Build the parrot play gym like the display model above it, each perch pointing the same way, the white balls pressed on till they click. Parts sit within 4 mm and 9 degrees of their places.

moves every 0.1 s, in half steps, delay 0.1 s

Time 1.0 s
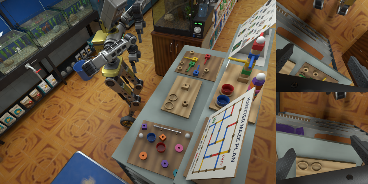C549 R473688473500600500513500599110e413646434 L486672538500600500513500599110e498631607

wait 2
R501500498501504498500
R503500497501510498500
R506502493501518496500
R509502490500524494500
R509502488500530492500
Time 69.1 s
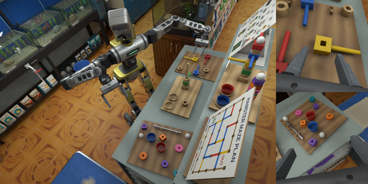C549 R446691402543564436417500444110e357683447 L598739546455564438419500558055e559688610

L480528474
L484522481
L490512489
hold
L500500500
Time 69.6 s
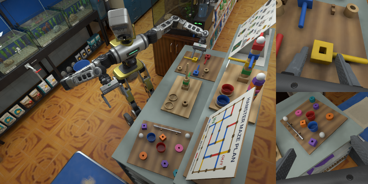C549 R446691402543564436417500444110e357683447 L593745541456564437418499557055e558689610

L500500500501500498460
L500500500501500498460
L500500500500500500460
L500500500500500500490
L500500500500500500490
L500500500500500500490
hold
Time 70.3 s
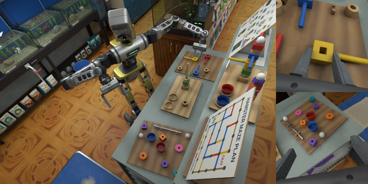C549 R446691402543564436417500444110e357683447 L593745541456565437418500557039e558689611

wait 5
L501478498
L498454493
L486436474500498500500
L477432453
L471432437500496500500
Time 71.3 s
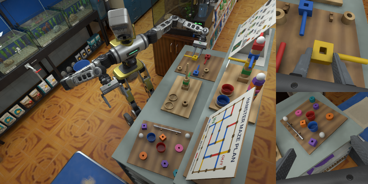C549 R446691402543564436417500444110e357683447 L592736538457565437418500557039e557689612

L469432428
L467432427498496501500
L467434427498496501500
L467434427
L468434425500498500500
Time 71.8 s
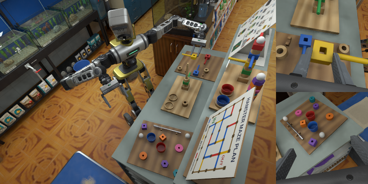C549 R446691402543564436417500444110e357683447 L584718520459565436416500554039e560688609

L467434427500496500500
L467434427
L467436427500496500500
L469436428
L469434428498496499500
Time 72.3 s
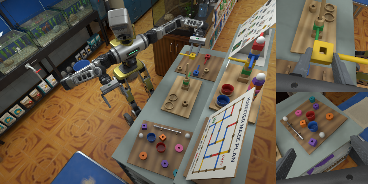C549 R446691402543564436417500444110e357683447 L576700500461565435414500552039e568685598

L467434427498496501500e526474439
L467434429499496502500e525466436
L470438432500496500500
L477454446
L485468463
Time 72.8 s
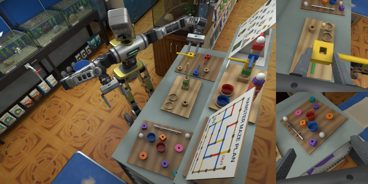C549 R446691402543564436417500444110e357682447 L567683481463565434413500549039e575678581

L492482481
hold
hold
L499500502
hold
hold
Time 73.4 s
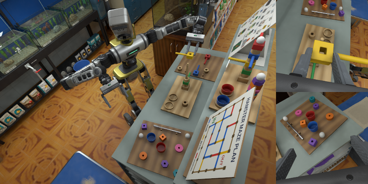C549 R446691402543564436417500444110e357682447 L565679476463565433413500548039e577676576

L493502486
L485502471
L481504462
L480504460
L482504464
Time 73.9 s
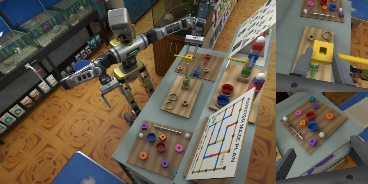C549 R446691402543564436417500444110e357682447 L562679470463565433413500549039e577675572

L487504472
L491508485
L497514495
L500518500
L500520500502500501500
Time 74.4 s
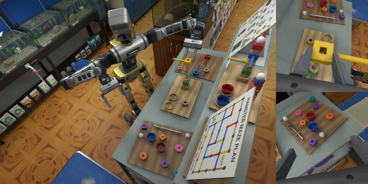C549 R446691402543564436417500444110e357682447 L559682465463565433413500548039e578674567

L500518500
L500518500
L501522502
L500528500
L500542500
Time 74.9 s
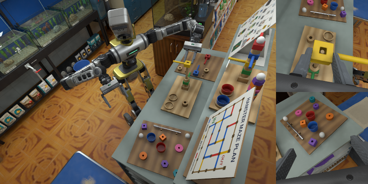C549 R446691402543564436417500444110e357682447 L559687465463565434413499548039e578676569

L500560500e498510514
L502570501
L500572500
L500574500
L499572502
